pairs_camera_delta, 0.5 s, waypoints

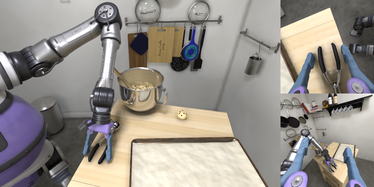R -363 -107 256, 87 -23 44, 43 79 -44, 100. L -157 220 620, -13 99 11, -95 -16 26, 78. Camera 551, -1 -83 -56

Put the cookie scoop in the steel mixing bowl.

R: position x=+0 y=+0 z=+0 | L: position x=+1 y=+0 z=+1 grip=-40
